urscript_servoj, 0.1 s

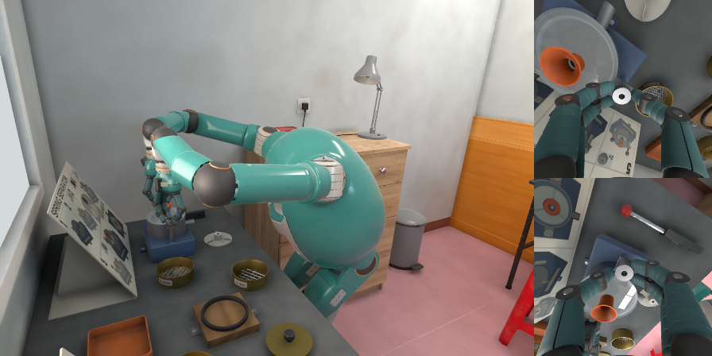R joints 123 57 -75 98 103 -93 -147, 512 -94 913, 0 0 -100, -80 -60 0, 22, tips 0 -20 146, 12 19 146, -12 19 147. L joints 121 51 -70 101 -80 96 -153, 485 56 912, 0 0 -100, -62 78 0, 22, tips 0 20 146, 12 -19 146, -12 -20 146. Torso joints 354. Base. Camera 500 985 1348, -30 -90 -33, -95 31 2
servoj([2.1545, 0.9870, -1.3146, 1.7167, 1.7892, -1.6260, -2.5650]) # right
rq_move(210) # right
set_thumb([0.000, -0.020, 0.146]) # right
set_index([0.012, 0.019, 0.146]) # right
set_middle([-0.012, 0.019, 0.147]) # right
servoj([2.1128, 0.8940, -1.2214, 1.7679, -1.3906, 1.6770, -2.6777]) # left
rq_move(210) # left
set_thumb([0.000, 0.020, 0.146]) # left
set_index([0.012, -0.019, 0.146]) # left
set_middle([-0.012, -0.020, 0.146]) # left
set_torso([0.354])
set_base([0.000, 0.000, 0.0000])

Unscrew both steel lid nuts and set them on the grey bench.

servoj([2.1809, 0.9935, -1.3543, 1.7143, 1.8074, -1.6011, -2.1908]) # right
rq_move(196) # right
set_thumb([0.000, -0.023, 0.146]) # right
set_index([0.012, 0.023, 0.146]) # right
set_middle([-0.012, 0.023, 0.147]) # right
servoj([2.1256, 0.8975, -1.2400, 1.7668, -1.3811, 1.6643, -2.2971]) # left
rq_move(218) # left
set_thumb([0.000, 0.021, 0.146]) # left
set_index([0.012, -0.015, 0.147]) # left
set_middle([-0.012, -0.015, 0.146]) # left
